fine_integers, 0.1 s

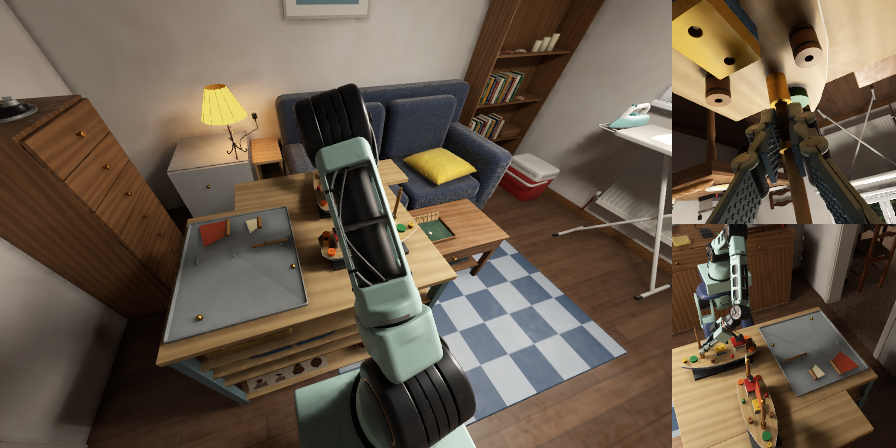R 512 -231 965, -18 -65 -74, 96 -26 0, 11. Base. Head -16 45. Camera -2 113 1533, 68 -19 -71, -27 -96 0
51237,-23108,96523,20539,15656,-7885,1052,0,0,0,-2770,7846

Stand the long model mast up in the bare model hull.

51245,-23103,96541,20537,15656,-7886,2772,-9,-1,0,-2765,7843
